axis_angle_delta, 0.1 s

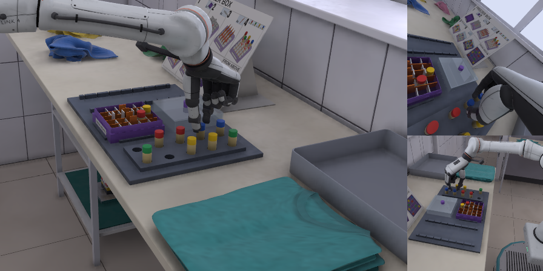R 711 -65 932, 3 3 -100, 81 58 4, 14, tips 22 41 177, 22 91 179, 9 61 105, -14 57 94, -31 56 84. Base. Camera 138 -1096 1460, 44 79 -43, 88 -47 5

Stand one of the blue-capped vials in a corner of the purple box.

position: 0.0 0.0 -0.6; rotation: -0.83 -0.50 0.26 0.1; gripper: 0.7; thumb: 0.0 0.5 0.0; index: 0.0 -0.7 0.0; middle: 0.0 0.0 0.0; ring: 0.0 0.0 0.0; little: 0.1 0.0 -0.1
base: 0.0 0.0 0.0
